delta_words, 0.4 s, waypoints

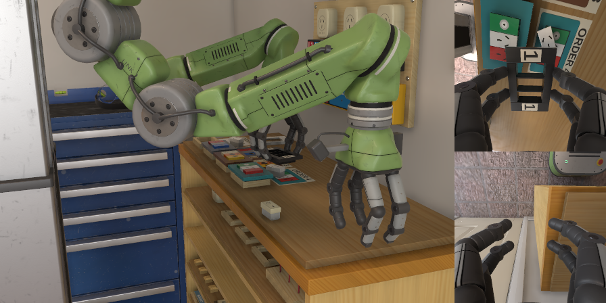R 192 293 684, 0 100 0, -33 0 94, 50, tips 18 -33 146, 18 33 147, -18 34 146, -18 -34 147. L 111 296 1140, 1 100 -1, 89 0 46, 59, tips 18 38 146, 18 -38 146, -18 -37 147, -18 38 147. Base. Camera 391, -1 25 97, 100 2 0

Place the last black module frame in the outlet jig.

R right 0 open 1t500500501i500500500m500500500r500500500 L left 50 down 2 away 153 tipaway 1 cw 3 close 15t500490499i500513498m500514498r500487498 B500500500
